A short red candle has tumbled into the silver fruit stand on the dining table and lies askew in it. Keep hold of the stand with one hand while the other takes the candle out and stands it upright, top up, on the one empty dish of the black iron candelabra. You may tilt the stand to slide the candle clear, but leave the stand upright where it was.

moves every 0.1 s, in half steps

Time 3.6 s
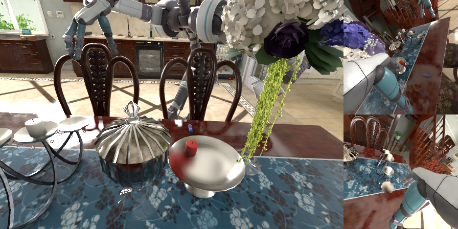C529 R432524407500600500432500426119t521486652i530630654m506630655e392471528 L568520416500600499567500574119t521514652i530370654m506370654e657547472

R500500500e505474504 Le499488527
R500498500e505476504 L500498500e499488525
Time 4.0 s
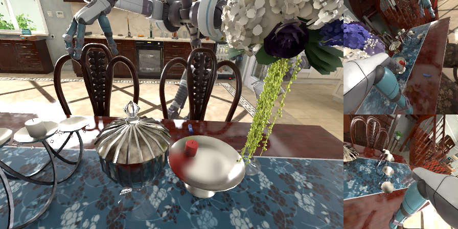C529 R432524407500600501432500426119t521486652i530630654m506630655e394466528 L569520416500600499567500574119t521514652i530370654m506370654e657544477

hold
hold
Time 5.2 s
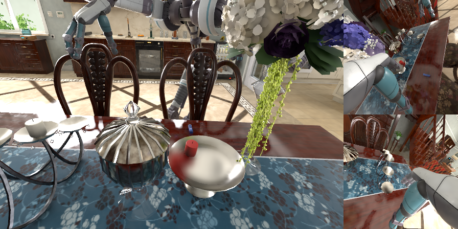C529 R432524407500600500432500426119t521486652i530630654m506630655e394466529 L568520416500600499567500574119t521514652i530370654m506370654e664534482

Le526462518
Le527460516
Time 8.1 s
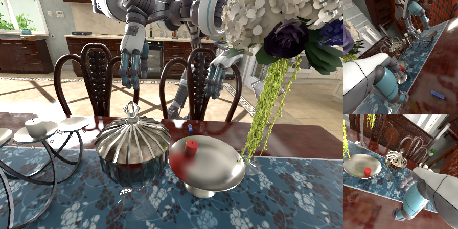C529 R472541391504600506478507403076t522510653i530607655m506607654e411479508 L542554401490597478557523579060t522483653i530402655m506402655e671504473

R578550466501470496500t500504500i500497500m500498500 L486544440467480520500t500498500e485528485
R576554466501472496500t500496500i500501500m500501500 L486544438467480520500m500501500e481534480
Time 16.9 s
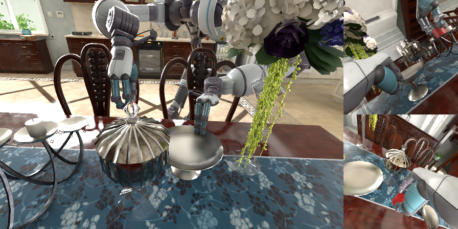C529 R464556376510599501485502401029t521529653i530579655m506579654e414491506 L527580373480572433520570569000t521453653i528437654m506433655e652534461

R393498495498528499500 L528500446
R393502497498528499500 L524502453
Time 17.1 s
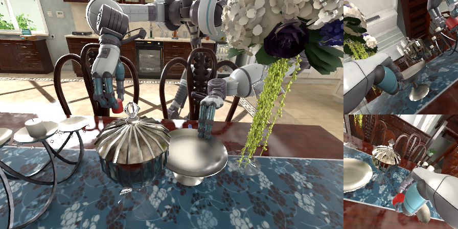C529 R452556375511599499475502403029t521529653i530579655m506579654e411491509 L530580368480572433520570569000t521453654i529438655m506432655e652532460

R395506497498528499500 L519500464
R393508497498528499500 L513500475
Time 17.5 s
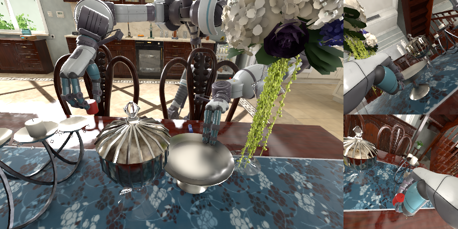C529 R434557375511599496459501409029t521529653i530579655m506579654e407492512 L533580362480572433520570569000t521453654i530438655m506432655e653530460

R414526496498522501500t501510498
R437542497498514501500t501511498 Li499519491m501508496
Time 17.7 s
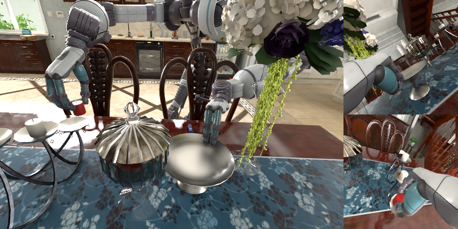C529 R421559374511599494449501414029t521529653i530579655m506579654e406493513 L533580362480572433520570569000t521453654i530438655m506432655e653530460

R463548498t501512498i499492498m500496499
R482538499t501511498
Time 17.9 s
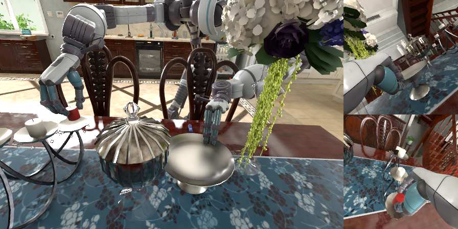C529 R417565374511599494447500415029t521529653i530579655m506579654e406495513 L533580362480572433520570569000t521454654i528438654m506432655e653530460

R494522500t501510499i500493499m501497499
Rt501510498 Lt508470487i500518492m500508496
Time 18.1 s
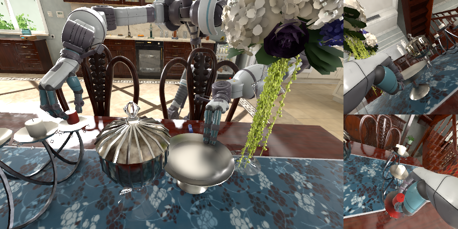C529 R416567374510599494447500415029t521529653i530579655m506579654e407497514 L533580362480572433520570569000t521453654i528438654m507432655e653530460

hold
hold
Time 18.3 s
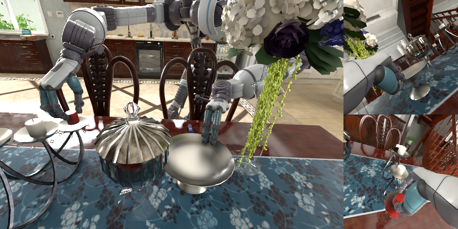C529 R416567374510599493447500415029t521529654i530579655m506579655e407497514 L533580362480572433520570569000t523454654i534439654m507432655e653530460

Lt505470487i492520489
R499502498502502501500 Li491521489
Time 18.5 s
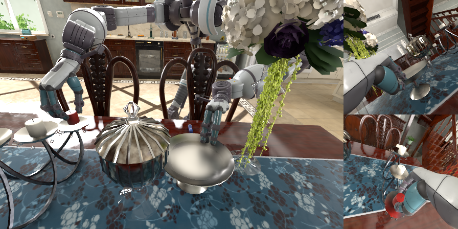C529 R416567374510599493447500415029t521529653i531579655m506579655e407497514 L533580362481572433520570569000t524454654i538439654m506432655e653531460

R497506497503502503500
R497508497503500503500 Li496519491
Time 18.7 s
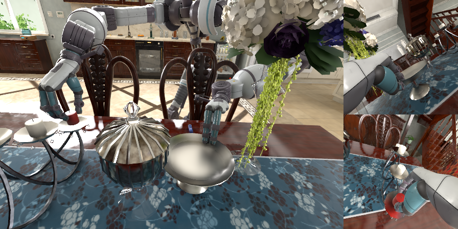C529 R416568373509599494446500416029t521529653i531579655m506579655e408497513 L533580362481572433520570569000t521453653i530438654m506432655e653531460

R496510499503500503500
R498510499 Lt508470488i499518492
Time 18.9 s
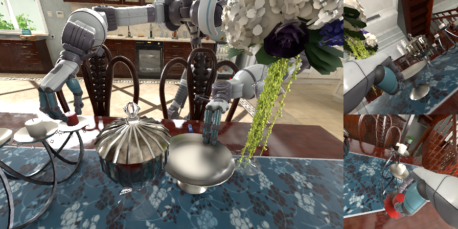C529 R415569373508600495446501416029t521529653i531579655m506579655e408497512 L533580362480572433520570569000t521453653i531438654m506432655e653531460

R500512500
R500512500
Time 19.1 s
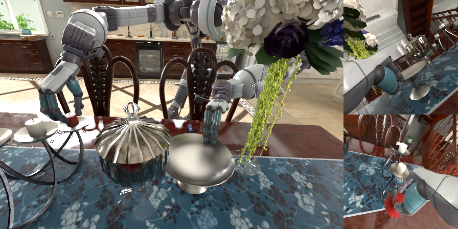C529 R415570373508600496446501416029t521529653i531579655m506579655e409498512 L533580362480572433520570569000t521453653i528438654m506432655e653531460

R500512500
R500512500 Li501517492
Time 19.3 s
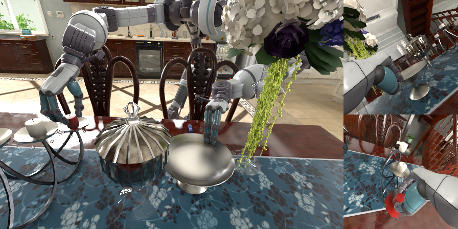C529 R415571373508600496446501416029t521529653i531579655m506579654e409498511 L533580362480572433520570569000t521453653i527438654m506432655e653531460

R500500500 L500500500500500500500
Rt501512498i499493498m500497499
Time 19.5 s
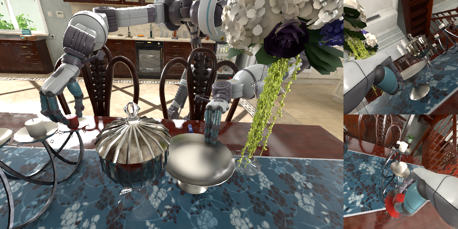C529 R415571373508600496446501416029t521529653i531579655m506579654e409498511 L533580362480572433520570569000t521453653i525437654m506432655e653531460

hold
hold
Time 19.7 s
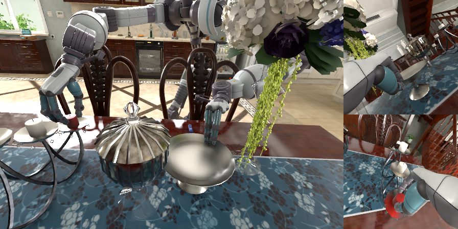C529 R415571373508600496446501416029t521529653i530579655m506579654e409498511 L533580362480572433521570569000t521453653i525437654m506432655e653530460

hold
hold
R500498500t501510498i499494498 L502500499500494500500
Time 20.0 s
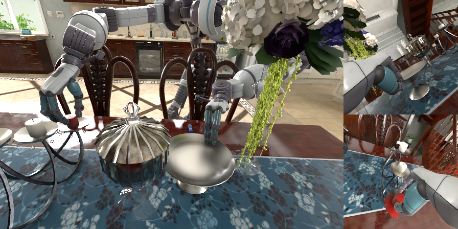C529 R415571373508600496446501416029t521529653i530579655m506579654e409498511 L533580362480572433521570569000t521453653i526437654m506432655e653530460

Rt501504499i500497499m500499499 L502500499500486500500
Rt500499500i501500500m500501500 L502500499500480500500
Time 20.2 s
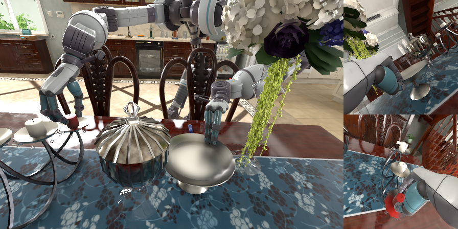C529 R415571373508600496446501416030t521529653i530579655m506579654e409498512 L534580362483572432518570569000t521454653i526437654m506432655e652533460

R500500500i500501500 L503500497500476500500
Rm500501500 L505500497500476500500
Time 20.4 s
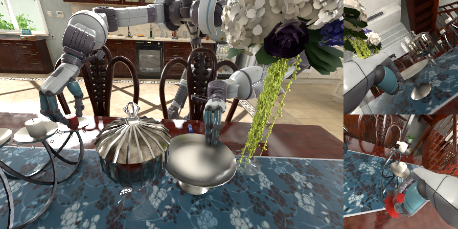C529 R415571373508600496446501416032t521527653i531580655m506580654e409498511 L534580361488572431513570570000t521454653i526438654m506431655e649538461

Rt500499500i499501500m500501500 L503500497500478500500i503516493m500510495e472544503
Rt500498500i500502500m500503500 L502500499500480500500
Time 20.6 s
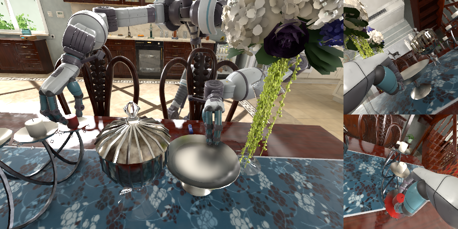C529 R415571373508600496446501416033t521527653i530581655m506581654e409498511 L535580361493572431507570571000t521453653i526437654m506431655e647542461

Rt500494500i500507500m500508500 L502500499500484500500
Rt500493500i500512499m500510500
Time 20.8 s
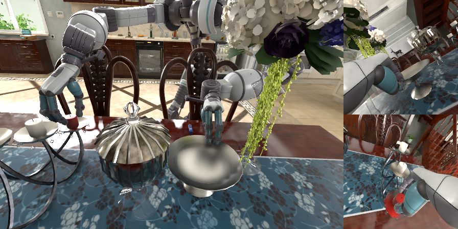C529 R415571373508600496446501416035t521526653i530582655m506582654e409498512 L535580361496572430504570572000t522453653i529438654m506431655e644545462

Rt500492500i500513499m500512500 L502500499500496500500
Rt500494500i500510499m500509500
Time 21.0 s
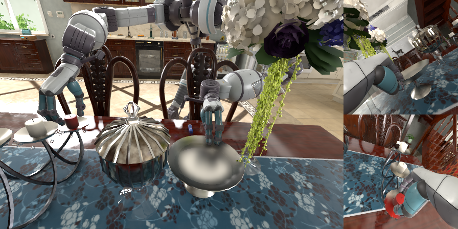C529 R415571373508600496446501416050t521520653i530592655m506591654e409498512 L535580361498572430502570572000t522453654i529438654m506431655e644546462

Rt500497500i500505500
Rt501502500i500499500m499500500 L500500500t505474490i500515494m501509495
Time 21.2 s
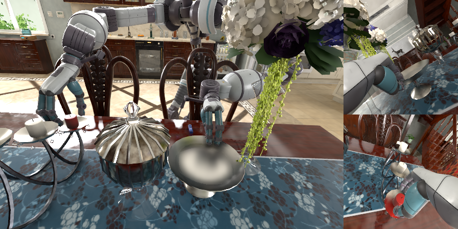C529 R415571373508600496446501416058t521518653i530596654m506596654e409498512 L535580361498572430502570572000t522453654i529438654m506431655e644546462

R500492500t501499500i500502500m500502500 Lt502489497i500506498m500504498
R500482500t500495500i500505500m500505500 Lt500501500i499500500m499500500
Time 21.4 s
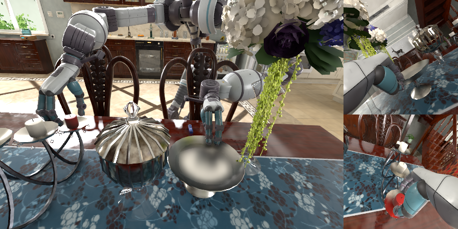C529 R415571373508600496446501416056t521519653i530596654m505596654e409498512 L535580361498572430502570572000t522454654i530438655m506431655e644546462

R498458501t500493500i500508500m500508500 Li499499500m500499500
R497438503t500496500 Lm500499500
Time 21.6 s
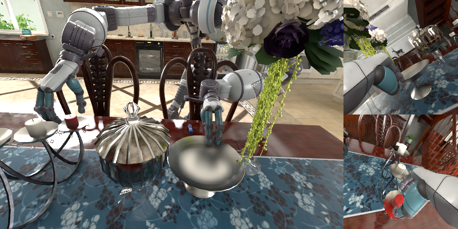C529 R415567373508600496446501416066t521514653i530600655m506600654e408496512 L535580361498572430502570572002t521456654i529436655m505430655e644546462

R498424508m500503500 Lt501500500i500499500m500499500
R499424516 Lt501501500i500498500m500498500
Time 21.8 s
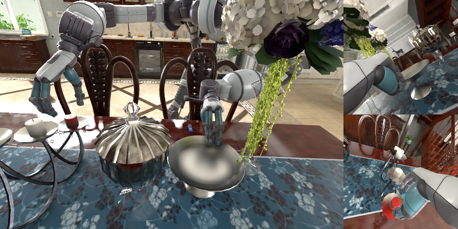C529 R415560374508600496446501416070t521513653i530603654m506603654e407492513 L535580361498572430502570572003t521456654i529436655m506429655e644546462

R502430523 Lt500505500i500488501m500494500
R501436527 Lt500509499i500484500m500490499
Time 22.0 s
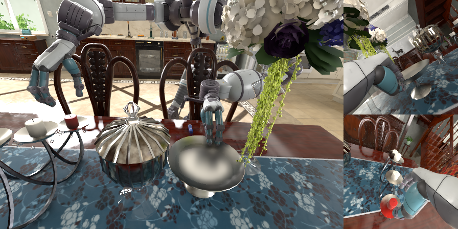C529 R415552376508600495446500416070t521513653i530603654m506603654e404488515 L535580361498572430502570572007t522457654i529433655m506427655e644546462

R501450527 L500492508t500510499i501484500m500490499
R500460523 L502480521t500510499i501489499m500490499
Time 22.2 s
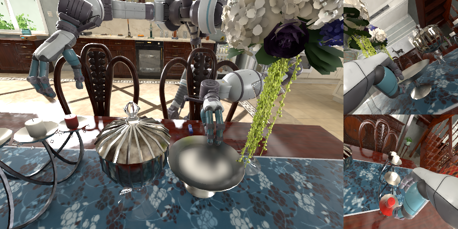C529 R415547379508600495446500416070t521513653i530603654m506603654e401485518 L535580361498572430502570572022t522463653i529421655m506420654e644546462

R501476513 L506464539t500510500i501491500m500491500
R501488504 L508450552t500510500i500491500m500490500e527462499
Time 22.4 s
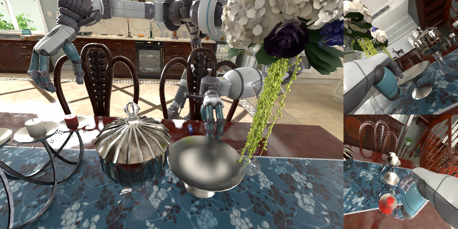C529 R415544381508600495446500416070t521513653i530603654m506603654e400483519 L536577365498572430502570572033t522469653i530416654m506415654e646544462

L510444559t500511500i500490500m500490500e530456498
L511446557t500511500i500489500m500489500e527458499
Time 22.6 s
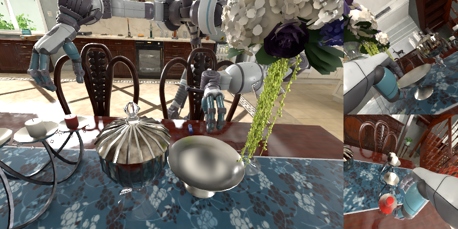C529 R415543381508600496446501416070t521513653i530603654m506603654e400483519 L537571371498572430502570572046t522475653i530409655m506408654e649540462

L511452551t500512500i500489500m500489500e522466502
L509458540i500491500m500491500e518470501
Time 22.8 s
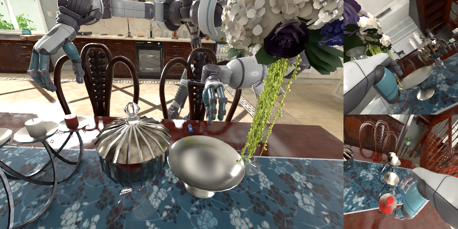C529 R415543381508600496446501416070t521513653i530603654m506603654e400483519 L538566377498572430502570571060t521482653i530402655m506401654e652536463

L507476527m500495500e511480499
L503492511e502494499
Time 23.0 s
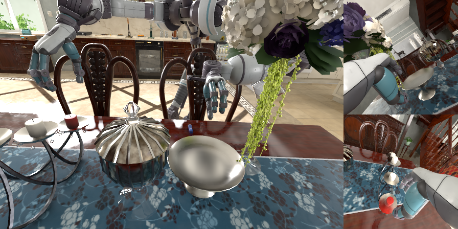C529 R415543381508600496446501416070t521513653i530603654m506603654e400483519 L539563380498572430502570572069t521487653i530398655m505397654e653533463

L500498500
hold
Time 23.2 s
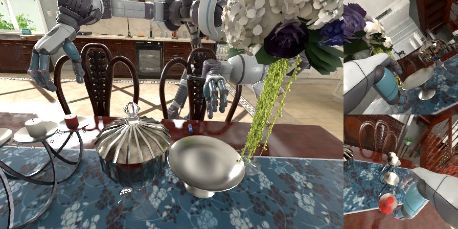C529 R415544381508600496446501416070t521513653i530603654m506603654e400483519 L539563380498572430502570572070t522487653i530397655m505397654e653533463

hold
hold
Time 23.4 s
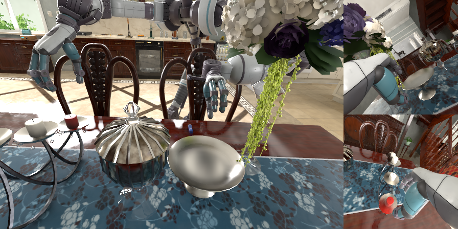C529 R415544381508600496446501416070t521513653i530603654m506603654e400483519 L539563380498572430502570572070t522487653i530397655m505397654e653533462

hold
hold
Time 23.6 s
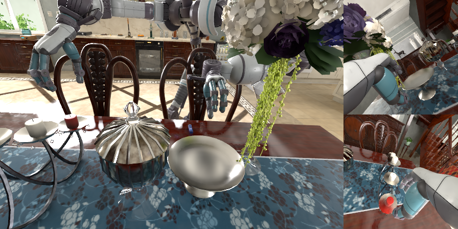C529 R415543381508600496446501416070t521513653i530603654m506603654e400483519 L539563380498572430502570572070t522487653i530397655m505397654e653533462

hold
hold
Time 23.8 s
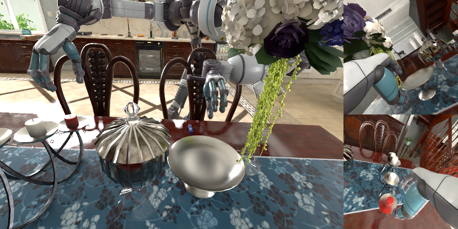C529 R415544381508600496446501416070t521513653i530603654m506603654e400483519 L539563380498572430502570572070t522487653i530397655m505397654e653533462

hold
hold
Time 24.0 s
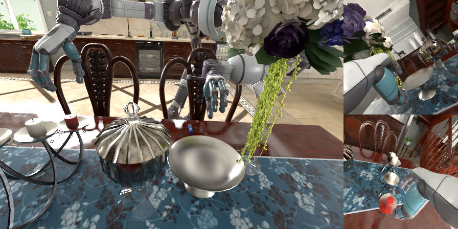C529 R415544381508600496446501416070t521513653i530603654m506603654e400483519 L539563380498572430502570572070t522487653i530397655m505397654e653533462

done
